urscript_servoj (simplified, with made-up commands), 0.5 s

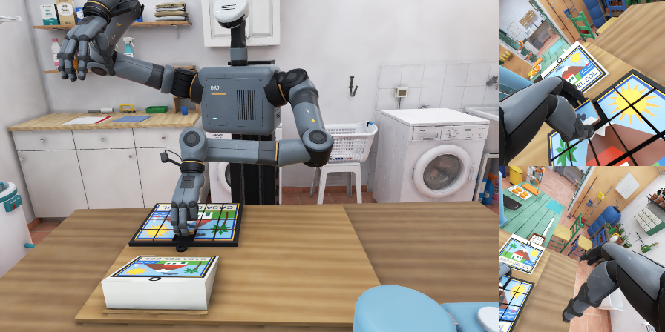R joints 92 79 -51 112 87 -92 55, 562 -200 453, 0 0 -100, 100 0 0, 96, tips 17 -13 122, 29 106 123, 6 107 125, -18 107 121. L joints 51 32 -64 105 26 -92 87, 567 7 60, -5 -2 -100, -98 -21 6, 46, tips 16 -15 123, 26 -77 125, 6 -78 124, -14 -43 56. Torso joints 717. Base. Camera 1251 410 497, -90 -29 -34, -29 96 -3
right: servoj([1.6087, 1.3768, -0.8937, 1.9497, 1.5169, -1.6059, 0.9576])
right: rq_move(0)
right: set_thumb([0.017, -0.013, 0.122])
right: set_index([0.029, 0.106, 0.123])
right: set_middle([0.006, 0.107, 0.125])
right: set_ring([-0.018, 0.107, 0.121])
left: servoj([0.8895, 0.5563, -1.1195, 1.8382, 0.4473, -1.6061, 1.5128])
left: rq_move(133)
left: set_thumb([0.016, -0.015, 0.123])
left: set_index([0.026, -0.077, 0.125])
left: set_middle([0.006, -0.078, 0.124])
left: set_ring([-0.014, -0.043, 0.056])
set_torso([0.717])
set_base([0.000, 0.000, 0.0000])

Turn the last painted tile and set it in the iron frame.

right: servoj([1.6078, 1.3776, -0.8933, 1.9502, 1.5174, -1.6049, 0.9577])
right: set_index([0.029, 0.106, 0.124])
left: servoj([0.8885, 0.5328, -1.1327, 1.8137, 0.4327, -1.6183, 1.5492])
left: rq_move(172)
left: set_thumb([0.017, -0.023, 0.123])
left: set_index([0.026, -0.073, 0.124])
left: set_middle([0.006, -0.073, 0.123])
left: set_ring([-0.013, -0.043, 0.056])
set_base([0.000, 0.000, -0.0001])
